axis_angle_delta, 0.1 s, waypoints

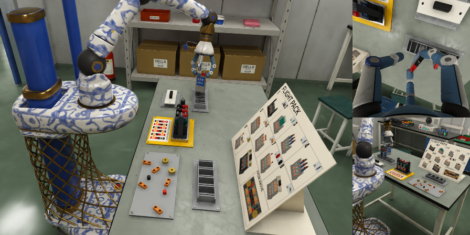R 508 192 163, -7 -25 -97, 28 93 -26, 44, tips 0 -26 144, 29 13 146, -29 13 146. Base. Camera 439 -1007 658, -3 85 -53, 100 6 4

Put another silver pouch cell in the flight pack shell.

position: -2.1 -5.0 3.3; rotation: 0.01 0.01 -1.00 32.7; gripper: 2.9; thumb: 0.0 0.0 0.0; index: -1.0 -0.2 -0.3; middle: 1.1 -0.2 -0.3
base: 0.0 0.0 0.0
